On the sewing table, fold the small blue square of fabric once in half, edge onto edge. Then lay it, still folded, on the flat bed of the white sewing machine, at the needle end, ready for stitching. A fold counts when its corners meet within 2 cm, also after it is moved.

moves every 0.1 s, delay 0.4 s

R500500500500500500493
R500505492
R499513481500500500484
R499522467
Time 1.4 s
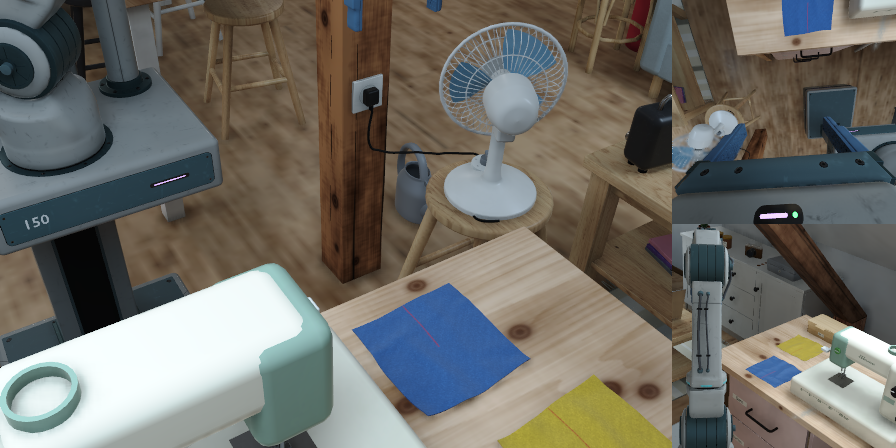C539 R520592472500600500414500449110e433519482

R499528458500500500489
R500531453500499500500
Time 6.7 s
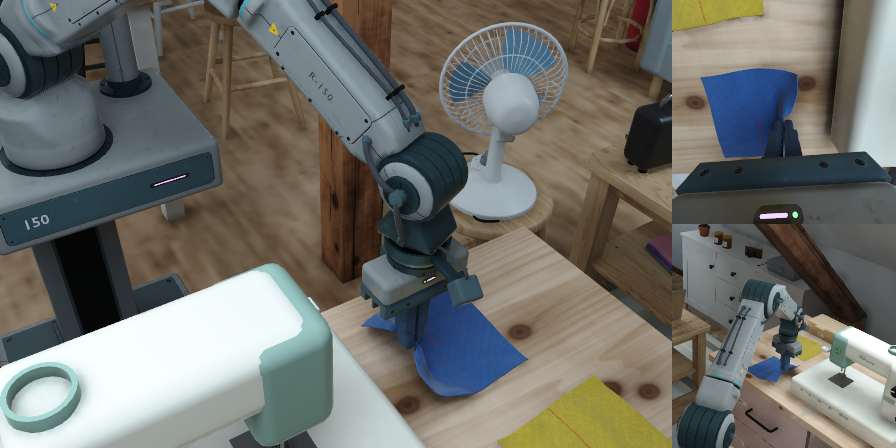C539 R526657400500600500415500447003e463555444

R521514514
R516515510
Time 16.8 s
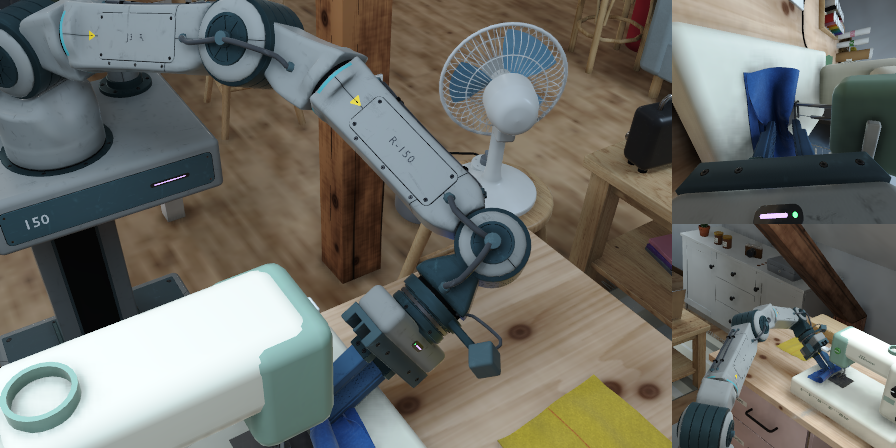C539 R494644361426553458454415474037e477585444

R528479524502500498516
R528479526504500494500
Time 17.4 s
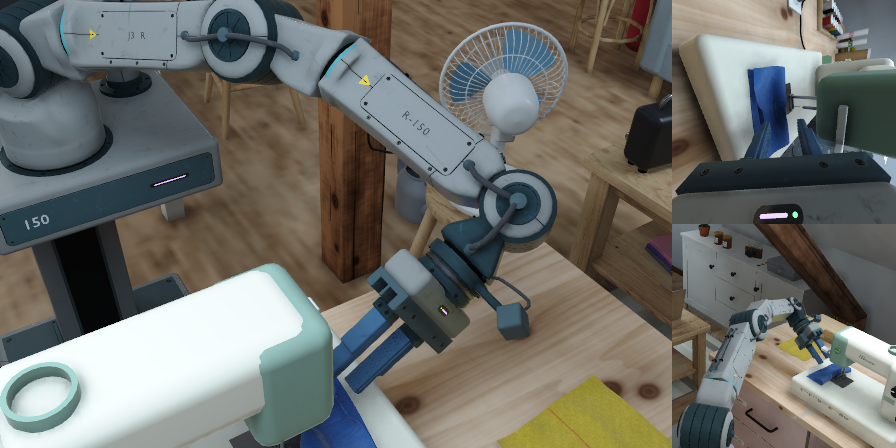C539 R506635370429557459451418471053e479585446

R512489513506500491500
R506494507503500495500
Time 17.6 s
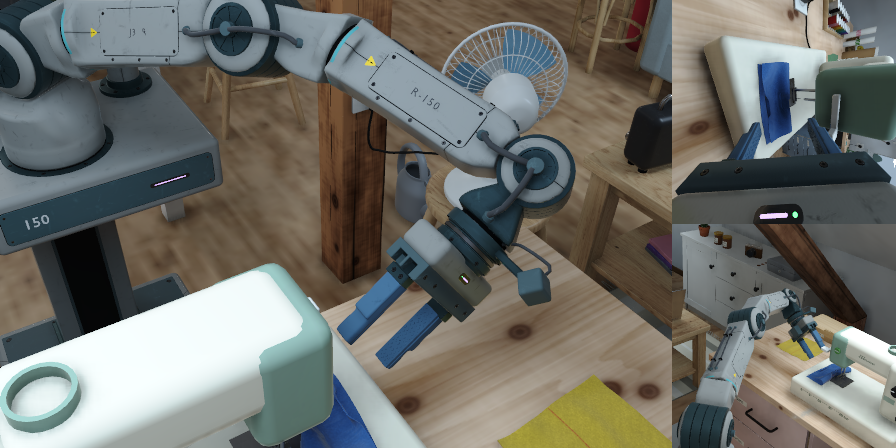C539 R511630375435566462443425467068e478580448

R501497502501500498500
R500500500
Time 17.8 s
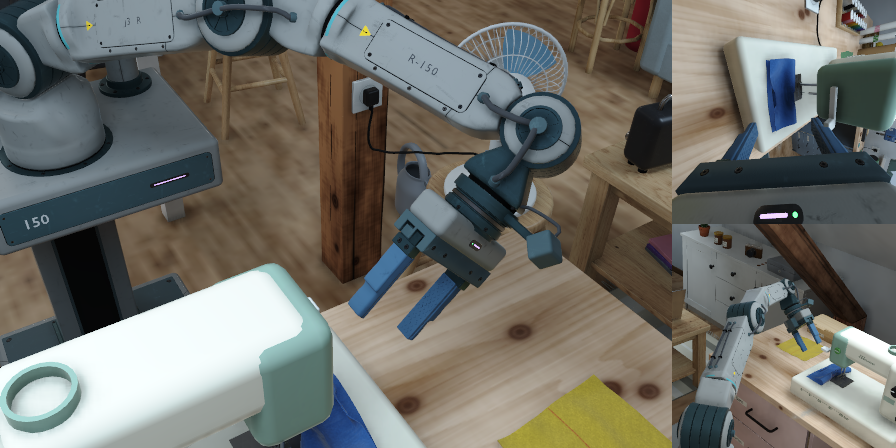C539 R514628378440572465438430464076e477575449

hold
hold
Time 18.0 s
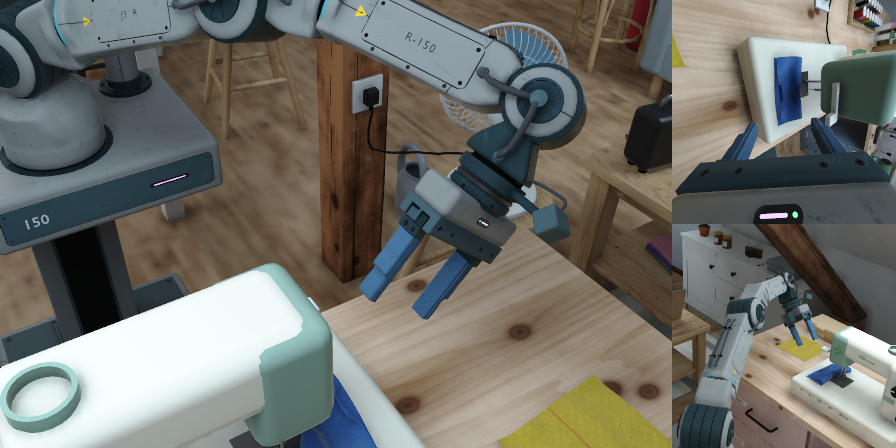C539 R516625381444576468434436462076e476573449

hold
hold
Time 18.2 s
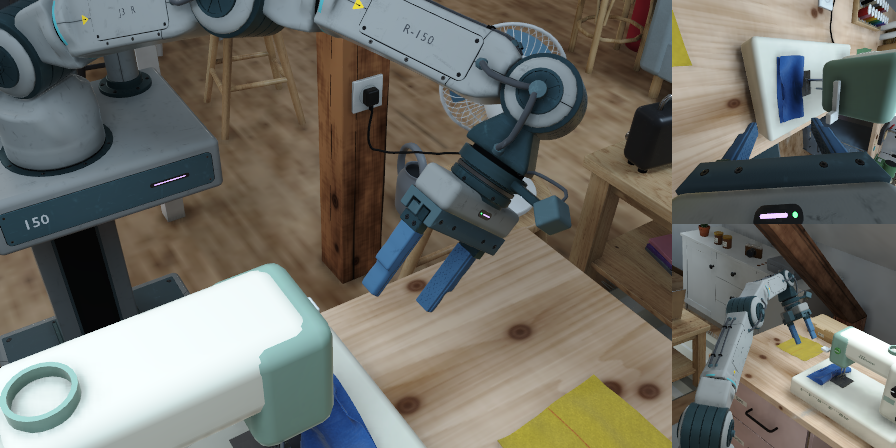C539 R516625381445577468433436462076e476573449

hold
hold
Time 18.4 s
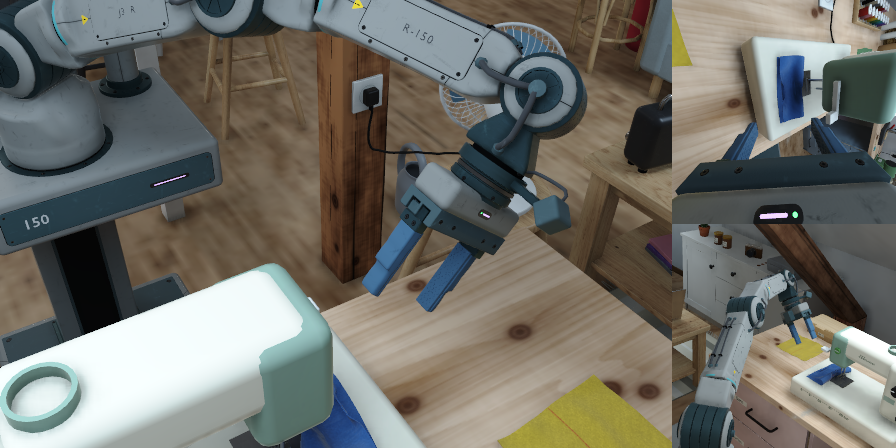C539 R516625381445577468433436462076e476573449

hold
hold
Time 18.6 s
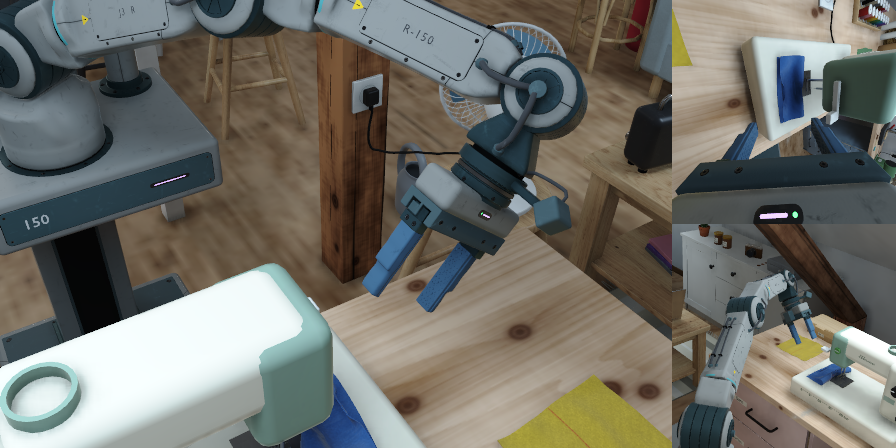C539 R516625381444577468433436462076e476573449

hold
hold
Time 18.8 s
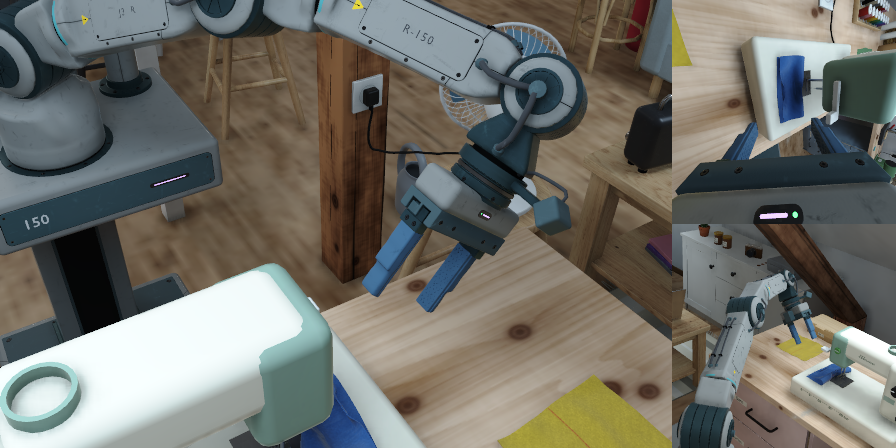C539 R516625381444577468433436462076e476573449

hold
hold
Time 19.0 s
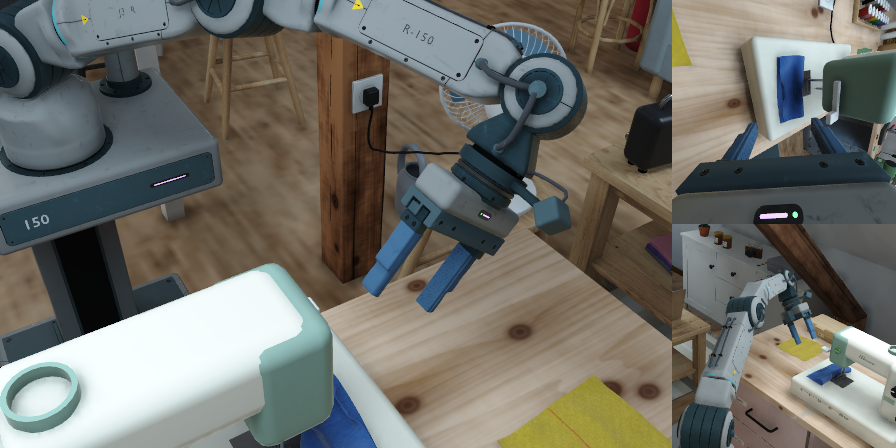C539 R516626381444577468434436462076e476573449

hold
hold
